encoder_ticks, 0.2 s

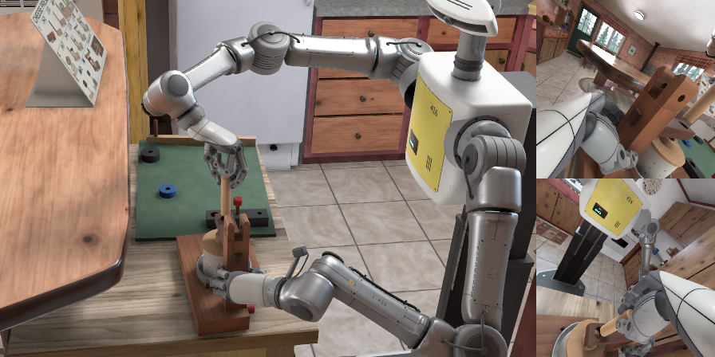R joints 98 24 -97 47 -26 95 61, 611 59 293, -5 14 -99, -90 43 11, 10, tips 17 38 133, 24 60 133, 6 69 135, -11 47 60. L joints 9 41 -13 119 66 -43 54, 602 192 136, 5 -90 -42, -100 -5 -1, 42, tips 14 -22 134, 25 -80 135, 7 -80 135, -12 -80 132. Torso joints 797. Base. Camera 812 1472 1163, -18 -84 -52, -98 18 5
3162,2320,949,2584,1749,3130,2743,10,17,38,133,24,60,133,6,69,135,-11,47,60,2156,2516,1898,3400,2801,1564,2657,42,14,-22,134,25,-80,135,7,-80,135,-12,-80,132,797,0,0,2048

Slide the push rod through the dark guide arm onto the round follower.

3162,2319,949,2582,1749,3132,2742,0,17,54,128,24,59,132,6,53,128,-11,47,60,2153,2516,1896,3396,2804,1566,2651,27,17,-56,123,23,-59,130,6,-68,132,-12,-75,131,797,0,0,2048
